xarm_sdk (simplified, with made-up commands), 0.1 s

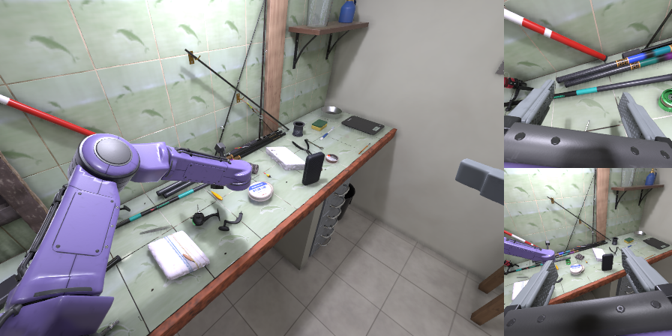R 455 -135 521, 70 69 -17, 71 -69 15, 94. L 616 472 161, 26 84 -49, 76 -48 -43, 94. Base. Head 26 38. Camera 128 38 675, 71 35 -61, 44 -90 0
right.set_servo_cartesian([455.3, -135.0, 520.6, 138.6, -77.2, 86.5])
right.set_gripper_position(850)
left.set_servo_cartesian([615.7, 471.5, 160.7, -138.2, -49.4, 23.3])
left.set_gripper_position(850)
base.move(0.0, 0.0, 0.0)
head.move(26.2, 37.6)

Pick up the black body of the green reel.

right.set_servo_cartesian([455.2, -134.9, 520.5, 138.5, -77.2, 86.6])
left.set_servo_cartesian([595.1, 461.4, 145.9, -175.5, -42.1, 79.4])
